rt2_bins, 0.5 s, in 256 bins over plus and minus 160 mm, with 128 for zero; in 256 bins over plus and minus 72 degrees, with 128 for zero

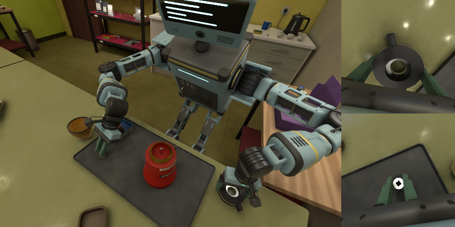R 658 -127 43, 54 -4 -84, -9 -100 -1, 21. L 449 384 19, 0 0 -100, 40 -92 0, 96. Base. Camera 821 310 633, -62 -40 -67, -60 80 7

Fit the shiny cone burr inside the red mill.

0 122 143 176 127 130 136 255 128 128 128 128 128 128 94 128 128 128
